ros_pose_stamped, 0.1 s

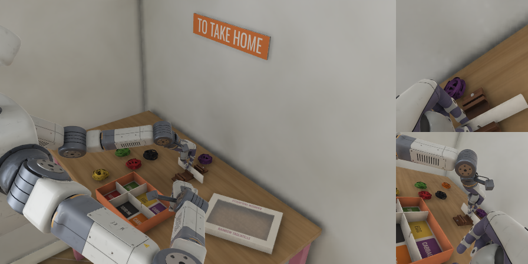R 449 -192 129, 2 43 -90, 72 62 31, 6, tips 15 32 125, 15 62 125, 7 43 74, -10 40 66, -22 39 59. L 707 15 45, 7 -1 -100, -100 -2 -7, 0, tips 15 -39 124, 17 -53 126, 7 -43 69, -10 -40 61, -21 -39 55. Base. Camera -101 -854 905, 60 61 -51, 73 -69 3
right_pose: {position: {x: 0.4487, y: -0.1918, z: 0.1289}, orientation: {x: -0.383, y: -0.897, z: -0.206, w: 0.076}}
right_gripper: {position: 0.0055}
right_thumb: {thumb_x: 0.0146, thumb_y: 0.0324, thumb_z: 0.1248}
right_index: {index_x: 0.0155, index_y: 0.0623, index_z: 0.1254}
right_middle: {middle_x: 0.0065, middle_y: 0.0435, middle_z: 0.0741}
right_ring: {ring_x: -0.0099, ring_y: 0.0402, ring_z: 0.0661}
right_little: {little_x: -0.0216, little_y: 0.0394, little_z: 0.0592}
left_pose: {position: {x: 0.7067, y: 0.0153, z: 0.0455}, orientation: {x: -0.715, y: 0.698, z: -0.027, w: 0.021}}
left_gripper: {position: 0.0000}
left_thumb: {thumb_x: 0.0151, thumb_y: -0.0395, thumb_z: 0.1241}
left_index: {index_x: 0.0165, index_y: -0.0530, index_z: 0.1256}
left_middle: {middle_x: 0.0067, middle_y: -0.0434, middle_z: 0.0687}
left_ring: {ring_x: -0.0100, ring_y: -0.0398, ring_z: 0.0608}
left_little: {little_x: -0.0206, little_y: -0.0390, little_z: 0.0547}
base: {forward: 0.0000, left: 0.0000, turn_left: 0.000}

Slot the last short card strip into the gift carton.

right_pose: {position: {x: 0.4486, y: -0.1918, z: 0.1289}, orientation: {x: -0.382, y: -0.898, z: -0.206, w: 0.076}}
right_gripper: {position: 0.0054}
right_thumb: {thumb_x: 0.0146, thumb_y: 0.0325, thumb_z: 0.1248}
right_index: {index_x: 0.0149, index_y: 0.0628, index_z: 0.1255}
right_middle: {middle_x: 0.0065, middle_y: 0.0434, middle_z: 0.0740}
right_ring: {ring_x: -0.0100, ring_y: 0.0403, ring_z: 0.0658}
right_little: {little_x: -0.0216, little_y: 0.0393, little_z: 0.0591}
left_pose: {position: {x: 0.7068, y: 0.0153, z: 0.0675}, orientation: {x: -0.715, y: 0.698, z: -0.027, w: 0.021}}
left_thumb: {thumb_x: 0.0160, thumb_y: -0.0467, thumb_z: 0.1217}
left_index: {index_x: 0.0177, index_y: -0.0458, index_z: 0.1229}
left_middle: {middle_x: 0.0067, middle_y: -0.0435, middle_z: 0.0667}
left_ring: {ring_x: -0.0101, ring_y: -0.0409, ring_z: 0.0587}
left_little: {little_x: -0.0207, little_y: -0.0400, little_z: 0.0536}
base: {forward: 0.0000, left: -0.0002, turn_left: 0.000}
